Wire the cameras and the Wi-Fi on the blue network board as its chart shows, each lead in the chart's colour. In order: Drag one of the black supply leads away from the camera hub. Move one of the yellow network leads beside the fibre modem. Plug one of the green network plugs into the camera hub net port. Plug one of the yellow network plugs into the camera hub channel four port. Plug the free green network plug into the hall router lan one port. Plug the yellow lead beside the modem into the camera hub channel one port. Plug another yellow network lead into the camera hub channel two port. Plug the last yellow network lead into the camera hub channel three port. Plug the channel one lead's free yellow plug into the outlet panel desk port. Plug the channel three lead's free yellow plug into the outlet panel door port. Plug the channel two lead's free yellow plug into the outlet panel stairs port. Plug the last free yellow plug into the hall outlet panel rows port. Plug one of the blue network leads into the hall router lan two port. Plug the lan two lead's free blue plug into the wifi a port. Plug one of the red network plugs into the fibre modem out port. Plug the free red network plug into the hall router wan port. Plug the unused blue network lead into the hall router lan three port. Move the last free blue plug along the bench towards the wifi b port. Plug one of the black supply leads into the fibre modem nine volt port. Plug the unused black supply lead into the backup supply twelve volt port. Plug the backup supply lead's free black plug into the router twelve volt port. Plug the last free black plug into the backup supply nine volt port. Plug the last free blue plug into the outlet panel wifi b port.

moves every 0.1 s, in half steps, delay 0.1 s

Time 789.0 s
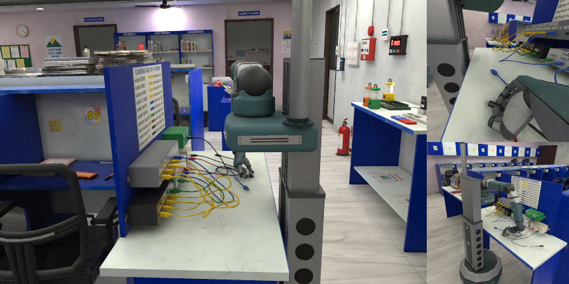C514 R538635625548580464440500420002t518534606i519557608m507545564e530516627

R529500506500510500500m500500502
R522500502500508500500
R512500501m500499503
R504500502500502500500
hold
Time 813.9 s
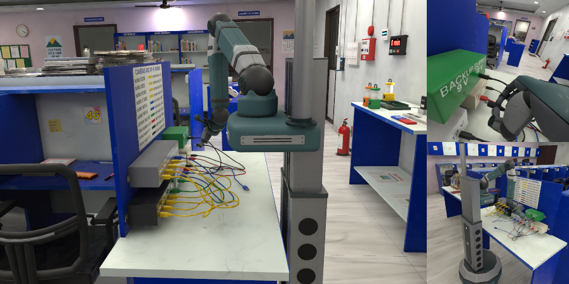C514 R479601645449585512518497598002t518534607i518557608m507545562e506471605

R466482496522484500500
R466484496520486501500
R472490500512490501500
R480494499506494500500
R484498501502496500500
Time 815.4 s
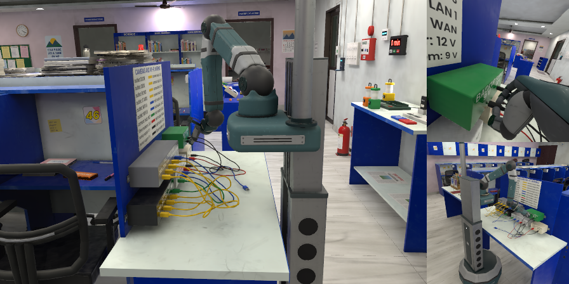C514 R469597645447582519505481598001t518535606i518557608m507545562e500473604

R498500500t503518490i504482488
R496500500t503519489i504481487
R492500501500498498500
R490500501
R488500501500498500500
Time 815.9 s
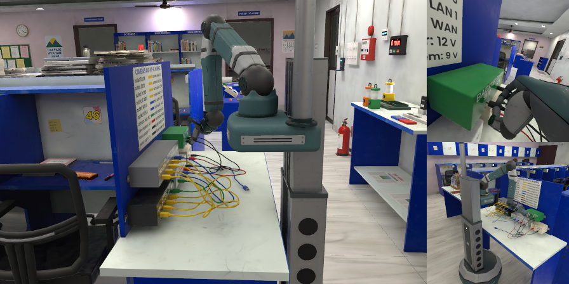C514 R469597645447583518504481598000t518536606i519557608m507545563e500472603

R486500501500498500500
R484500501
R482500503500496500500
R486500503
R486500503t504519489
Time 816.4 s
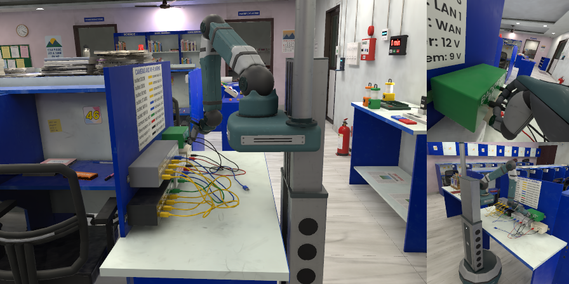C514 R467597645446583517503482598000t516536606i518557608m507545563e499472603

hold
R488500503502498498500
hold
hold
hold
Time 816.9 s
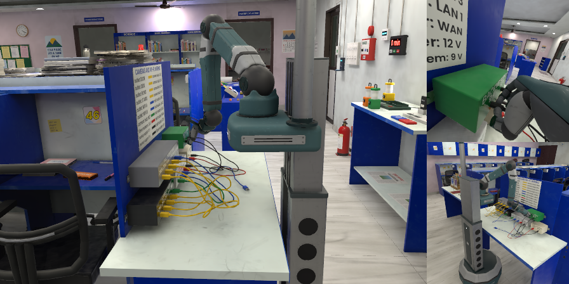C514 R466597645446583517503481598000t515536605i518558609m507545563e499472603

R494500502
R498500502
R502502500500500500500
R506502500500502500500
hold
R504500500
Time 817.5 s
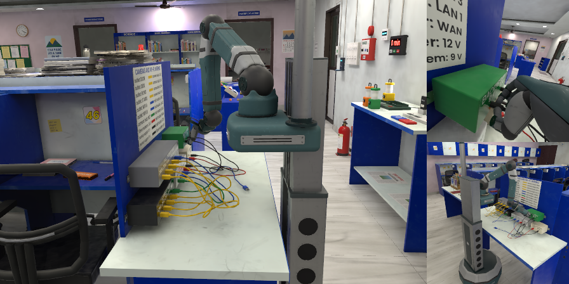C514 R467597645446582518504481598000t516536606i519558609m507545563e499473603

hold
hold
hold
B500500500
hold
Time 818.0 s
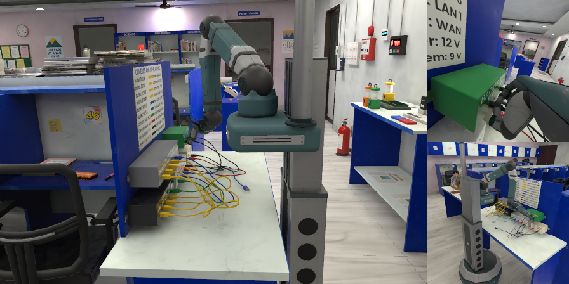C514 R467597645447583518504481598000t517536606i519557609m507545563e500472603

hold
R500500500
Rt501512493i502487492
Rt500502499i500498499
Rt500498500i499501500
Rt500496500i498504499
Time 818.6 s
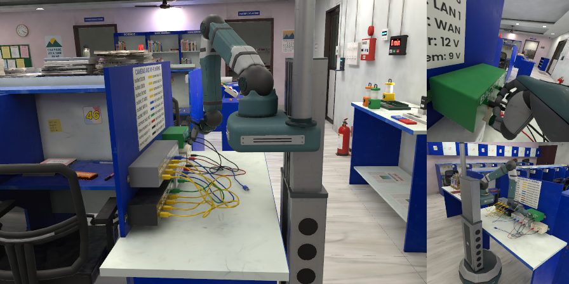C514 R467597645447583518504481598001t517535606i520558609m507545563e500472603

Rt500494500i499507499m500500502
Rt501494501i499507499m500499505
Rt501498500i499504499m500500506
Ri499500499m500500506
R502496500m500500506
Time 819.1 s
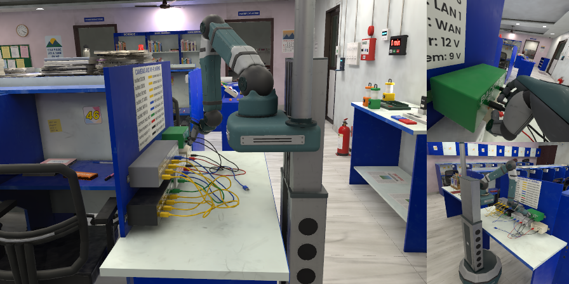C514 R467597645447583518504481598011t517529606i518565608m507544568e499472603

R508488497i500499500
R518478497500502500500
R530466496500506500500m500500501
R542460495500508500500
R550462497500510500500
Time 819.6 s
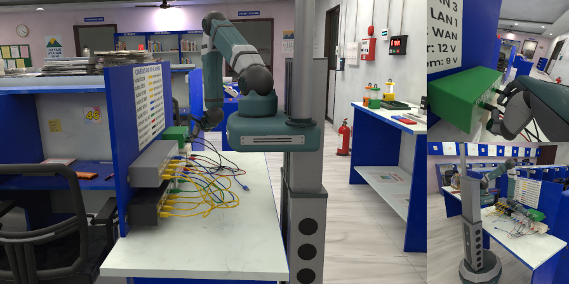C514 R471591644447583519506481598010t518530606i518564608m507544573e504466600

R550470497500510500500
R540480499500508500500
R524488500500506500500
R512494501
hold
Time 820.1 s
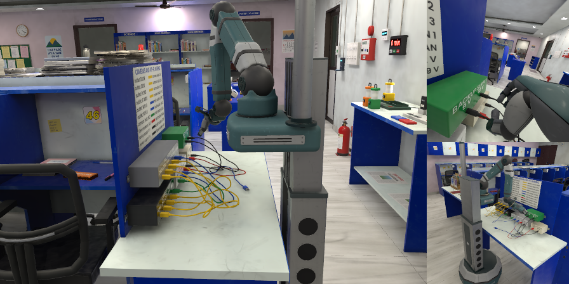C514 R481585644449583523513481597009t518530606i518564608m507544574e510461598

hold
hold
R505504490493496490500t499494501i499506500
R511508479487490479500
R519512463475480464500
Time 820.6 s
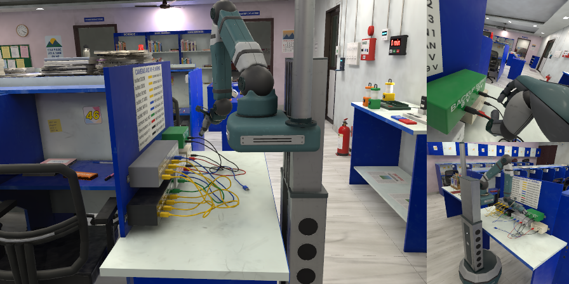C514 R482586642452585520511483598014t517527606i517567608m507544574e510460597

R529516450465470450500t500498500i500501500
R534518440456462445500
R536520437452456447500
R534520438453454453500
R532520444453454459500
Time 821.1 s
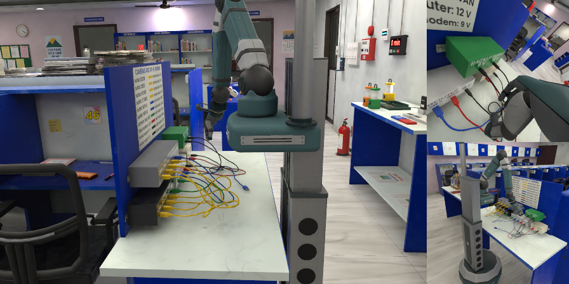C514 R492592625497597476477523595018t517524607i517570608m507544574e515451586

R525514456462464471500
R518510471473474482500
R509506483485486491500
hold
R500500500
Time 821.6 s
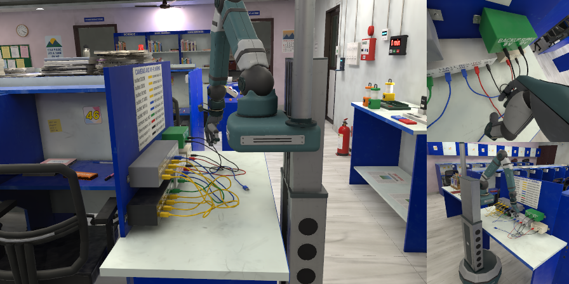C514 R497594617518589459465545582018t517524607i517570608m507544574e514452588

hold
B499500500
B492500500
B480500500
B465500500
B452500500
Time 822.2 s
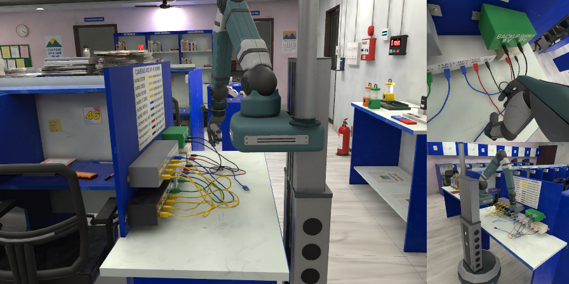C514 R504594617518589458465545582018t517524607i517570608m507544574e521452587

B443500501
B438500501
B437500501
B441500500
B449500500
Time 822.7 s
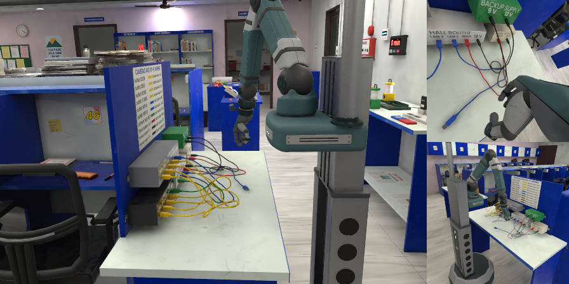C514 R535594615518589458465545582018t517524607i517570608m507544574e552452585

B461500500
B475500500
B489500501
B497500505
B499500511
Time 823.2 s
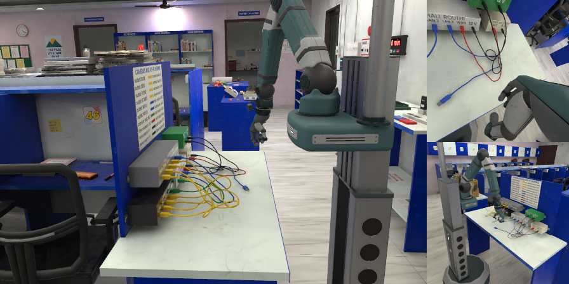C514 R546594614518589459464545582018t517524607i517570608m507544574e563452584

B497500520
B494500528
B492500536
B491500543
R498500498 B490499550
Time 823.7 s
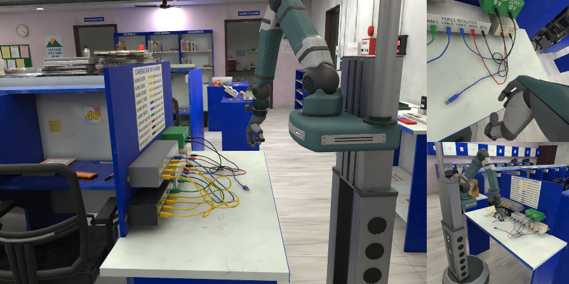C514 R542594608522589461456545577018t517524607i517570608m507544574e562452580

B489499557
B487499562
B486499567
B485499572
B484499577
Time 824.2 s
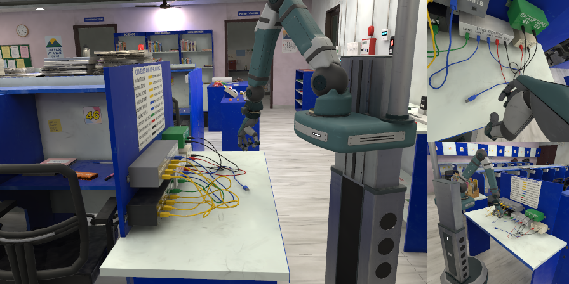C514 R534594594531589467439545565018t517524607i517570608m507544574e560452571

B483499581
B483499584
B482498586
B482498587
B482498588
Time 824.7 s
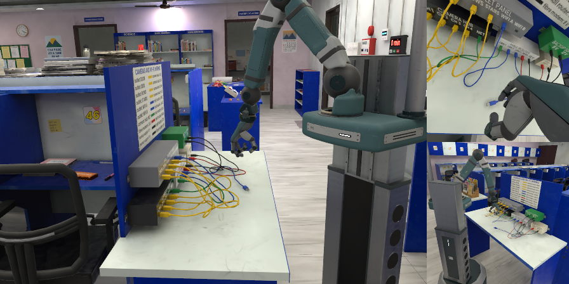C514 R529594575539589476424545547018t517524607i517570608m507544574e560452561

B482498587
B482498586
B482498584
B483498583
B484498579
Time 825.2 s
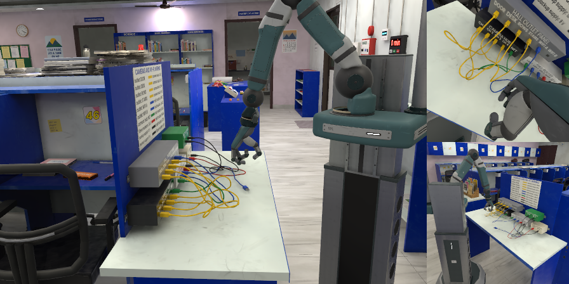C514 R531594551544589491413545518018t517524607i517570608m507544574e565452547

B485498576
B485499571
B486499566
B487499560
B489499556
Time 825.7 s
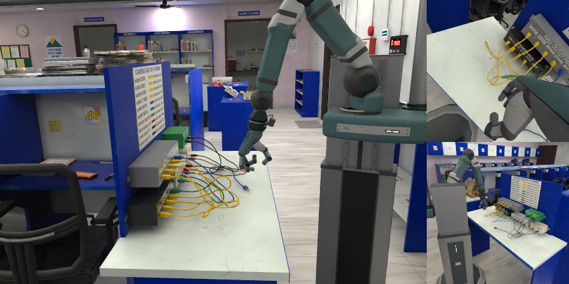C514 R537594535545589501411545498018t517524607i517570608m507544574e570452541

B490499549
B492499542
B493499534
B495499526
R498500501 B496499519
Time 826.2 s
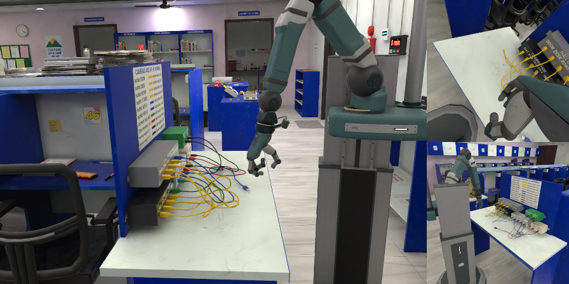C514 R543594526545589508412545483018t517524607i517570608m507544574e575452535

B498499510
B497499504
B491499501
B479499500
B465499497
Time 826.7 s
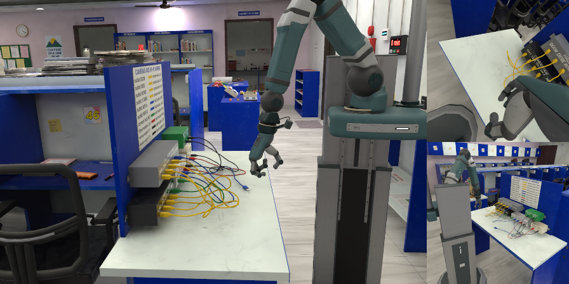C514 R544594527544589510413545481018t517524607i517570608m507544574e577452538

B454500493
B445500492
B438501493
B433501494
B432501495
